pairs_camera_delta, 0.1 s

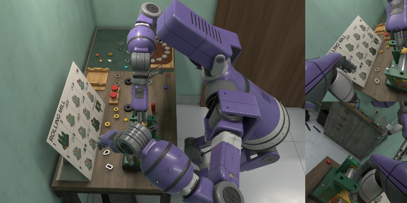R -39 61 1138, -3 68 74, -5 73 -68, 18, tips 15 30 124, 23 64 125, 7 64 125, -10 43 55. L -114 170 955, 1 67 74, 75 49 -45, 96, tips 15 12 123, 21 -106 124, 4 -106 125, -13 -107 122. Base. Camera 1095, -1 -67 -74

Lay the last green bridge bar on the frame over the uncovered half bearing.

R: position x=+0 y=+4 z=+4 rotation rx=+0.0 ry=-0.1 rz=+0.2 grip=-15 thumb thumb_x=+2 thumb_y=+23 thumb_z=-8 index index_x=-2 index_y=-12 index_z=-4 middle middle_x=-1 middle_y=-11 middle_z=-5 ring ring_x=+0 ring_y=+0 ring_z=+0 | L: position x=+0 y=+0 z=+0 | base forward=+0 left=+0 turn_left=+0.0
